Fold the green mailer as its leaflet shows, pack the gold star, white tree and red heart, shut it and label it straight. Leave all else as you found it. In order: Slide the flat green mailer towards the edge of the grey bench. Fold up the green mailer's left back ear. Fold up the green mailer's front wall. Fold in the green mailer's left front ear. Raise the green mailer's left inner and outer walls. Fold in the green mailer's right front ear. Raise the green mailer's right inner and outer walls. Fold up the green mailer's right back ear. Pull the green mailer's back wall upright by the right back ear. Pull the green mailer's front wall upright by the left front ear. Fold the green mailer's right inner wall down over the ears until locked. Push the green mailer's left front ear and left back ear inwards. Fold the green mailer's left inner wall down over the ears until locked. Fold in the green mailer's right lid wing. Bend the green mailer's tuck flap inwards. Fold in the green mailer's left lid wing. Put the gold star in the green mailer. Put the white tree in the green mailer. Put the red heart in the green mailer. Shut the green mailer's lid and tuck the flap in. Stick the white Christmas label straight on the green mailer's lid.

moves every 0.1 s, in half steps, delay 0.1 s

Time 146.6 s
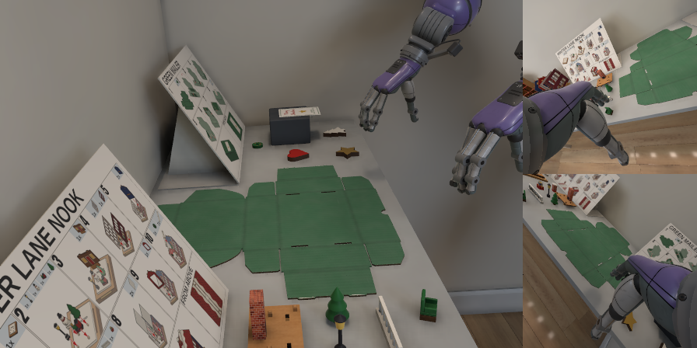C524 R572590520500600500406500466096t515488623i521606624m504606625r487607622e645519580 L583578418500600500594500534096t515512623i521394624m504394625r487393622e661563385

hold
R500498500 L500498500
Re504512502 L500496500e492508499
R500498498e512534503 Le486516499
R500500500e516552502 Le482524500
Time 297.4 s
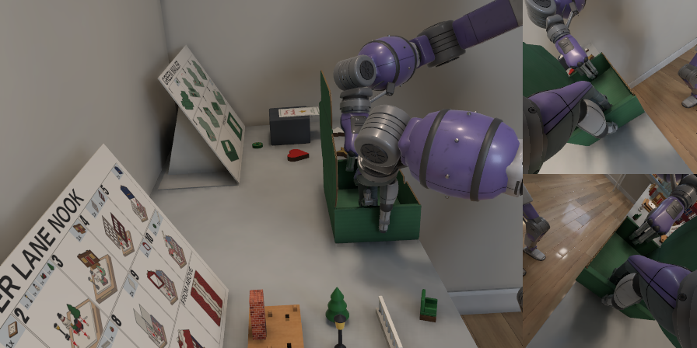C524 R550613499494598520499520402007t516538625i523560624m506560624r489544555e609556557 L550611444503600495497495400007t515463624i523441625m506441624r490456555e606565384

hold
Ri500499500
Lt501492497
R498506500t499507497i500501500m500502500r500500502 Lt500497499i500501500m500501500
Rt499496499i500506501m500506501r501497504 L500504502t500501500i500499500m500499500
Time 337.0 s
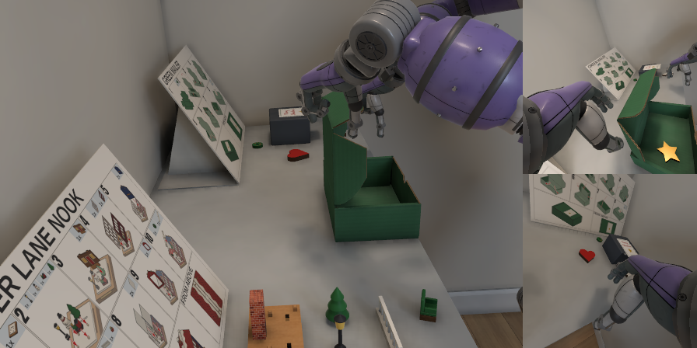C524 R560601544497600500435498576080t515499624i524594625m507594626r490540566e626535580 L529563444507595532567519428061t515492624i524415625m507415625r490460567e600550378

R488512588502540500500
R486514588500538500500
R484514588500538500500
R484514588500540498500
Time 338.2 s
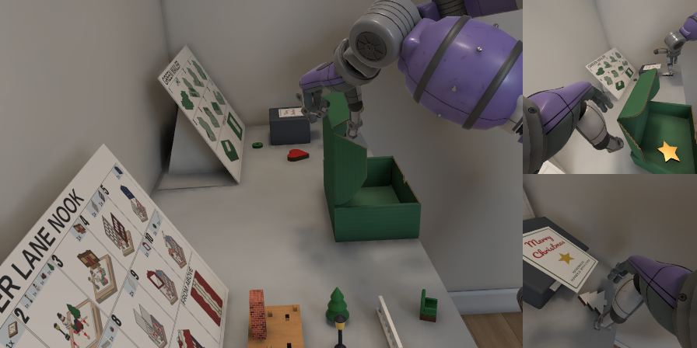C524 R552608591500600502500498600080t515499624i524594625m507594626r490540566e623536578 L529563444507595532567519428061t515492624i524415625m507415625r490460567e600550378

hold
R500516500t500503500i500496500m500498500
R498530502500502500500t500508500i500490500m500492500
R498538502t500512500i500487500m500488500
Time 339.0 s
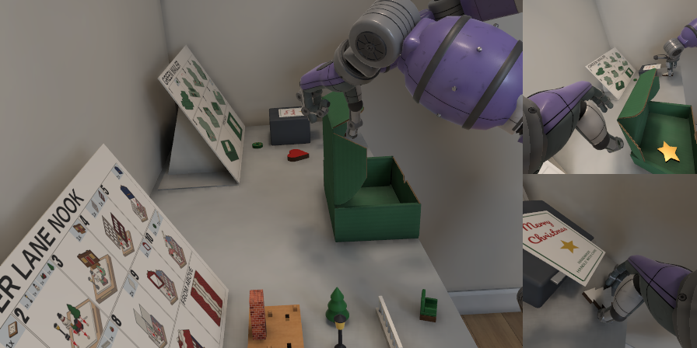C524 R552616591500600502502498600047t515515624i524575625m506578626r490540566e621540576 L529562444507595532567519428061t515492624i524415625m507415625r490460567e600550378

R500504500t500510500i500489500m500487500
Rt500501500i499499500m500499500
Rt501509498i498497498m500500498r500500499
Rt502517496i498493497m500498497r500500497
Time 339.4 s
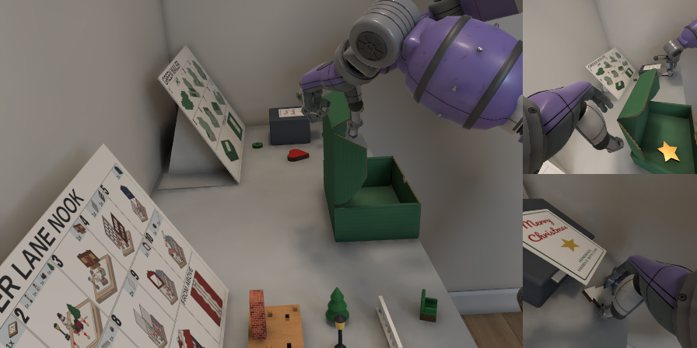C524 R552617591499600502502498600035t514519625i525569626m506568626r490540565e621540575 L529562444507595532567519428061t515492624i524415625m507415625r490460567e600550378

Rt502519495i498490497m500495497
Rt502519495i498487497m500492498r500500497
Rt502518496i498486497r500500497
Ri498485497
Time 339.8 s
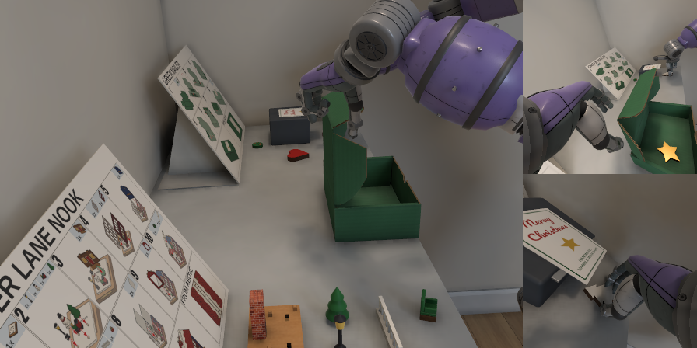C524 R552617591500600502502498600031t515523624i524570625m506566624r490540562e621540575 L529562444507595532567519428061t515492624i524415625m507415625r490460567e600550378

R500498500t502518496r500500497
R500492500t502519496i497484496m500495499
R500482500m500494499r500501497
R500464500
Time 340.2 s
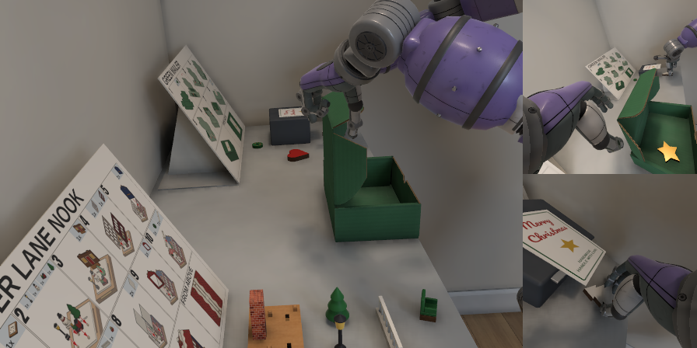C524 R552616591500600502502498600030t514522624i525569626m506565624r490540559e621540575 L529562444507595532567519428061t515492624i524415625m507415625r490460567e600550378

R500448494500498500500
R502450472502486502500t503520495m500496498r500501499
R504464448506472502500
R506472432508464502500e516480514
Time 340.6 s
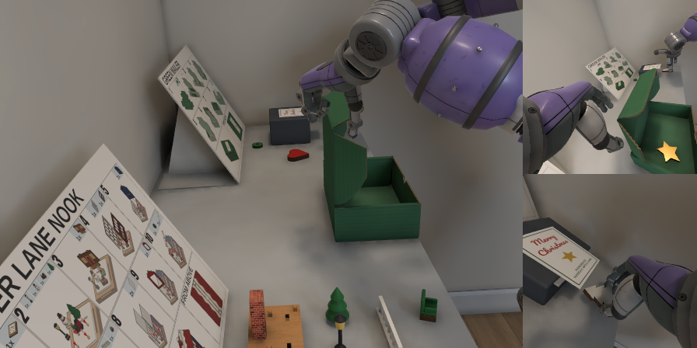C524 R552607587499600503495497600029t514522624i525569626m505564624r490542557e623537578 L529562444507595532567519428061t515492624i524415625m507415625r490460567e600550378

R506480428508462500500
R508482422508460502500
R510482418508462502500
R514482418510462504500
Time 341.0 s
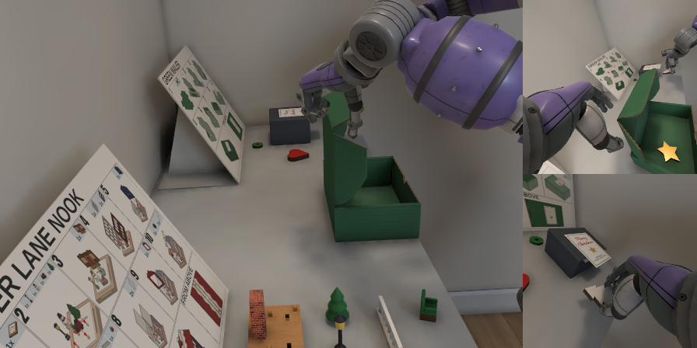C524 R553602572495599509468490594029t514522624i525569626m505564624r490542556e626534580 L529562444507595532567519428061t515492624i524415625m507415625r490460567e600550378

R514484420510464504500
R510490448506478504500
R502496480
hold
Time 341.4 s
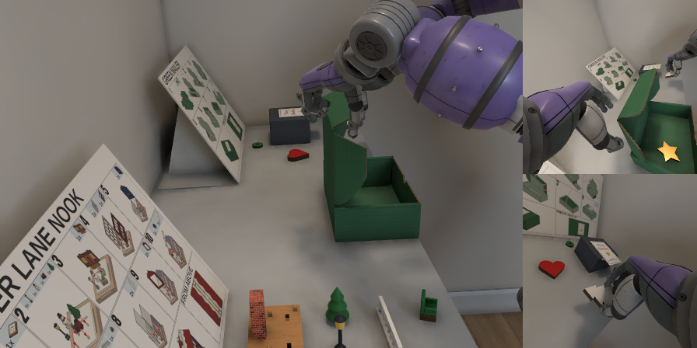C524 R555599559490599514450483585029t514522624i525569626m505564624r490542556e626535580 L529562444507595532567519428061t515492624i524415625m507415625r490460567e600550378

R500502500498500500500
R500500500
Ri497484496m501497500r500501499
hold
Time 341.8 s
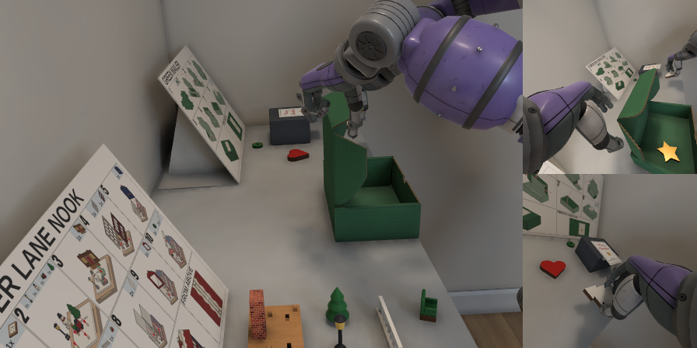C524 R555600559490599513450484585029t514522624i525569626m505564624r490542556e626535580 L529562444507595532567519428061t515492624i524415625m507415625r490460567e600550378

hold
hold
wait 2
R506492466504484502500
R512484428508470504500e488500494
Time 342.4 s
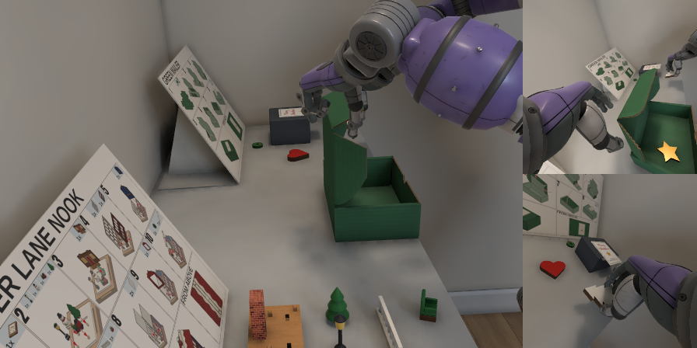C524 R555600559490599513450484585029t514522624i525569626m506565625r490543555e626535580 L529562444507595532567519428061t515492624i524415625m507415625r490460567e600550378

R516482404510464506500e478502488
R516482400508466506500
R514486402506470504500
R512486400504474502500
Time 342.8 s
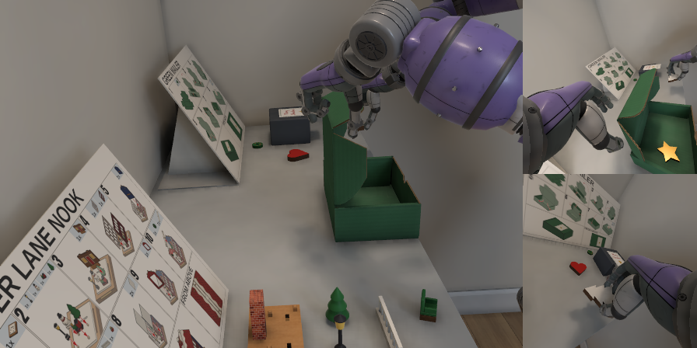C524 R558596542483597516433477571029t514522624i525569626m506565625r490543555e623535578 L529562444507595532567519428061t515492624i524415625m507415625r490460567e600550378

R510488404502478500500e452512462
R510490402500480500500e448512456
R506492406498484498500t504520495i497483495e448514450
R504494408498488496500e448518444
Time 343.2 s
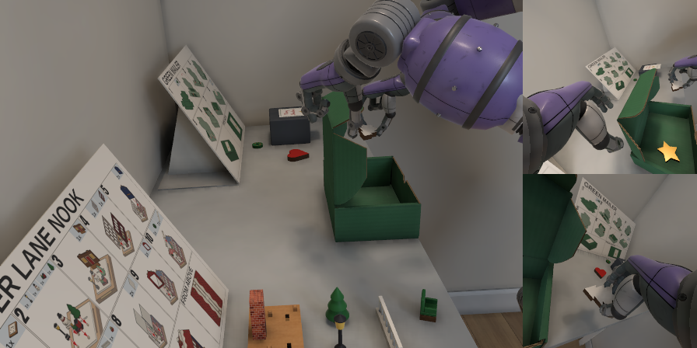C524 R560593521479597514422475557029t514522624i525569626m506565625r490543555e613539570 L529562444507595531567519428061t515492624i524415625m507415625r490460567e600550378

R498498414496494494500e450516440
R492504420494498494500e456518440
R486508424494502492500e458518436
R484512426492506490500e462518432
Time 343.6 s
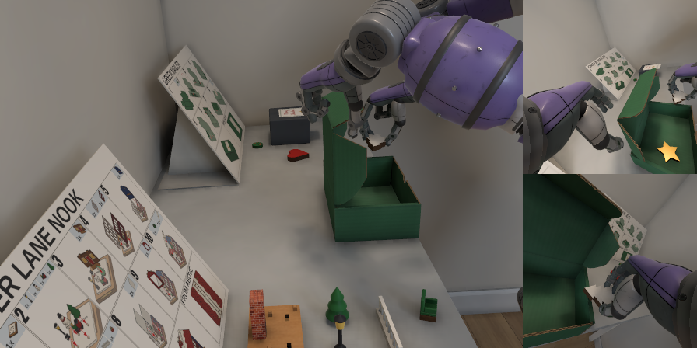C524 R560593503482598511418479554029t515522624i525569626m506565625r490543555e603542558 L529562444507595531567519428061t515492624i524415625m507415625r490460567e600550378

R478514434492508490500
R474520440492508490500
R468528448492508490500
R462532456492510492500
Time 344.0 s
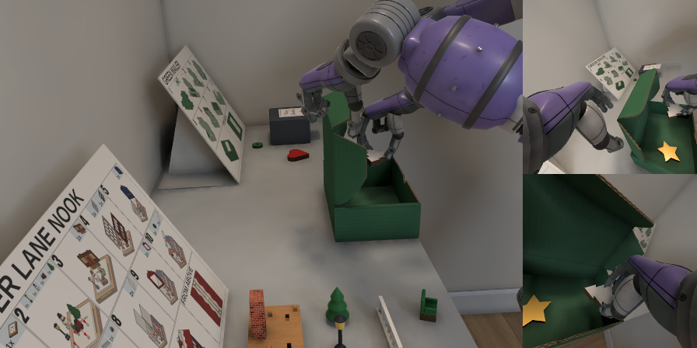C524 R556596488490599506420488559029t515522624i525569626m506565625r490543555e596546544 L529562444507595531567519428061t515492624i524415625m507415625r490460567e600550378

R460532464494510492500
R462536466494510492500
R472542474494508496500e494512462
R482548484496504498500
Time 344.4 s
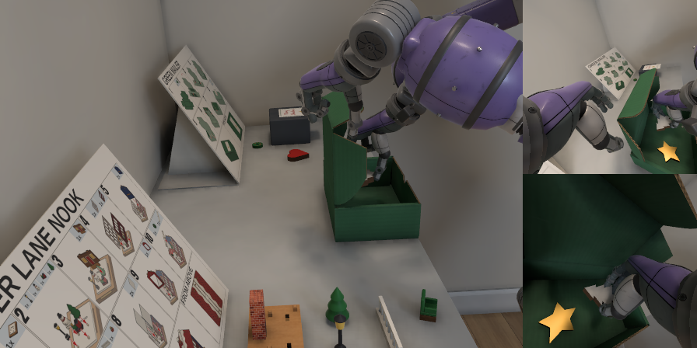C524 R548603480497600502424496565029t515522624i525569626m506565625r490543555e593550533 L529562444507595531567519428061t515492624i524415625m507415625r490460567e600550378

R492548494
R498548498
R500536500
R502526500
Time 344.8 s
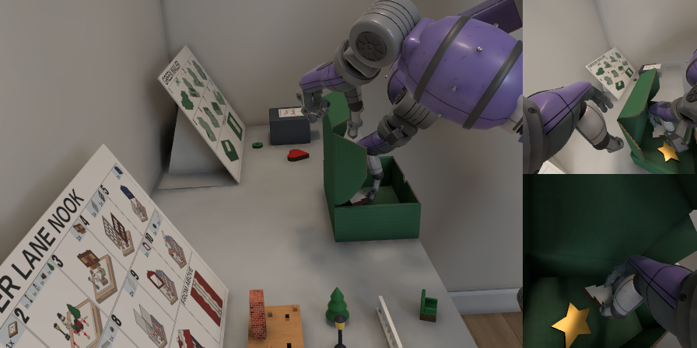C524 R546613477498600501425498566029t515522624i525569626m506565625r490543555e594554529 L529563444507595531567519428061t515492624i524415625m507415625r490460567e600550378

R500512500
hold
Rt502520495i496483494m501498499
hold
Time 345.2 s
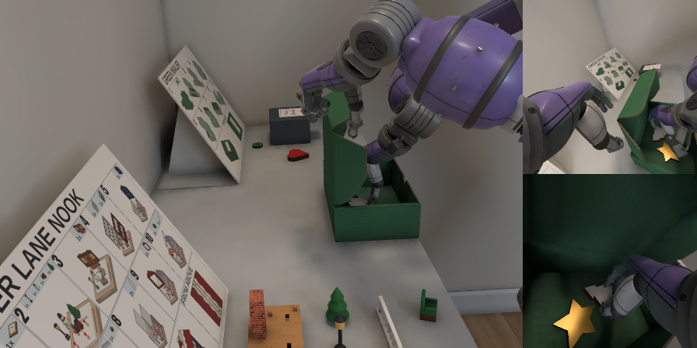C524 R546616477498600501425498566029t515522624i525569626m506564625r490543555e594555529 L529562444507595532567519428061t515492624i524415625m507415625r490460567e600550378

Rt501515497i497487497
Rt500505499i500495499m500499500
Rt500499500i501500500m500501500
Rt500499500i500501500
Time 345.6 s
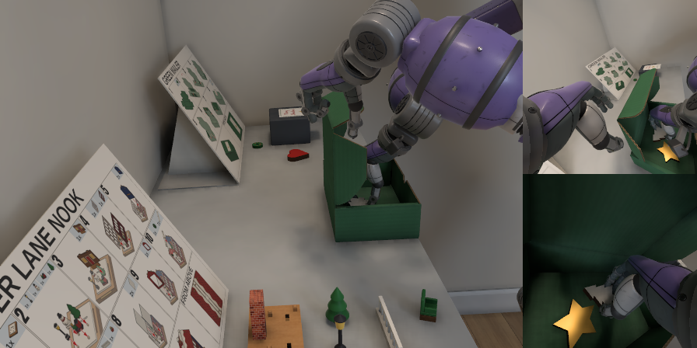C524 R546616477498600501425498566030t515522624i525569626m506565625r490543555e594555529 L529562444507595532567519428061t515492624i524415625m507415625r490460567e600550378

Rt500499500i499502500m500502500
Rt500498500i499502500m500503500
Rt500494500i499506500m500509501r500499502
Rt500492500i499507499m501513500r500499505
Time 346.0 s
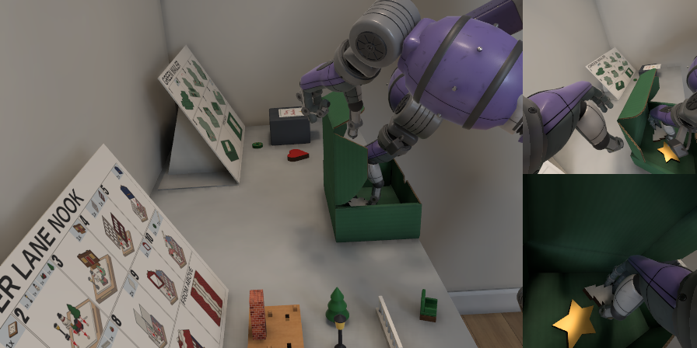C524 R546616477498600501425498566035t515520624i525573626m506567625r490543555e594555529 L529562444507595532567519428061t515492624i524415625m507415625r490460567e600550378

Rm501511500r500499505
Rt500495500i499501500m500504500r500499505
Ri500499500m500499500r500499505
Ri500498500r500499505
